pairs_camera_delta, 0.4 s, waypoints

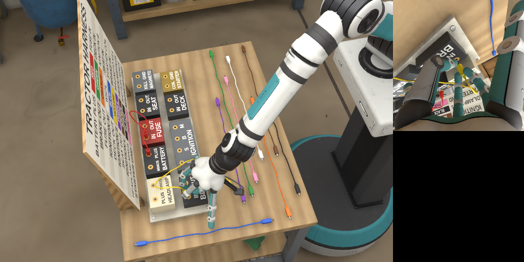R -16 177 1201, -49 56 67, -85 -14 -50, 20, tips 0 -17 146, 112 -37 130, 11 14 147, -11 15 147, -112 -36 130. Base. Camera 1171, -5 -55 -84

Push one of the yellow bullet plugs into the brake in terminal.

position x=+1 y=+4 z=+6 rotation rx=+0.0 ry=-0.1 rz=-0.1 grip=-15 thumb thumb_x=+0 thumb_y=+0 thumb_z=+1 index index_x=+2 index_y=-1 index_z=-2 middle middle_x=-16 middle_y=-2 middle_z=-7 ring ring_x=+17 ring_y=-3 ring_z=-7 little little_x=-2 little_y=+0 little_z=-1 | base forward=+0 left=+0 turn_left=+0.0
